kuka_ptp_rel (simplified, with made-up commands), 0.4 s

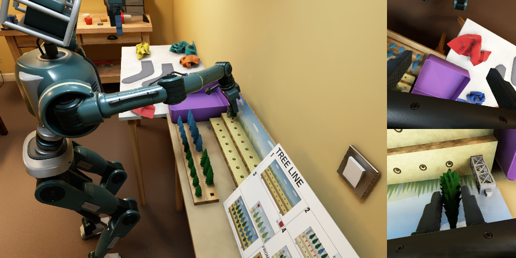R joints 97 10 -110 42 -86 67 -139, 701 -148 118, 36 -7 -93, 13 99 -2, 28. L joints 155 31 -99 99 149 -106 72, 269 103 446, 0 0 -100, 0 100 0, 110. Torso joints 330. Base. Camera 86 -974 758, 35 71 -61, 90 -42 3

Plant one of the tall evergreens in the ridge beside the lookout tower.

R: PTP_REL {A1 -1.57, A2 0.21, A3 -0.81, A4 0.79, A5 -1.21, A6 -1.99, A7 1.23}
R: GRIP(25.1)
